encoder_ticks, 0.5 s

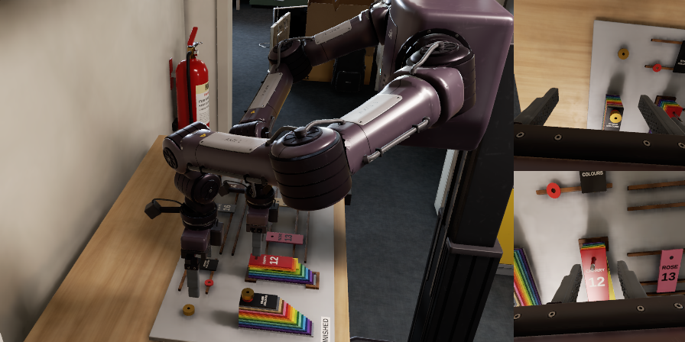R joints 65 4 -102 78 -71 -22 162, 378 50 845, 0 0 -100, 2 -100 0, 48. L joints 76 53 -96 95 -74 -10 133, 466 267 934, 0 0 -100, 2 -100 0, 110. Torso joints 850. Base. Camera 262 1047 1632, 11 -86 -50, -99 -14 3
2784,2089,885,2938,1242,1798,3895,48,2912,2650,959,3134,1211,1932,3559,110,850,0,0,2048

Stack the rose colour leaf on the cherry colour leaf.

2778,2275,852,3092,1296,1764,3851,48,2912,2651,959,3134,1211,1932,3557,110,850,0,0,2048
